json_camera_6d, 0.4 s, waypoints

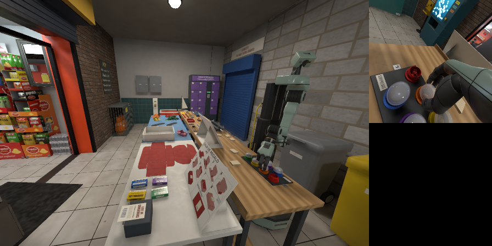R 552 296 848, -2 96 28, -77 16 -62, 42, tips 19 24 148, 31 86 149, 8 86 150, -13 51 68. Base. Camera 565, 2 -96 -28
{"arm": {"position": [0.552, 0.296, 0.848], "rotation": [0.643, 0.230, -0.731, -0.766, 0.164, -0.622], "gripper": 0.042, "thumb": [0.019, 0.024, 0.148], "index": [0.031, 0.086, 0.149], "middle": [0.008, 0.086, 0.150], "ring": [-0.013, 0.051, 0.068]}, "base": [0.000, 0.000, 0.000]}

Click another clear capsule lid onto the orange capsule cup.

{"arm": {"position": [0.552, 0.301, 0.849], "rotation": [0.643, 0.230, -0.731, -0.766, 0.167, -0.621], "gripper": 0.026, "thumb": [0.022, 0.063, 0.136], "index": [0.030, 0.069, 0.145], "middle": [0.008, 0.067, 0.143], "ring": [-0.013, 0.051, 0.068]}, "base": [0.000, 0.000, 0.000]}
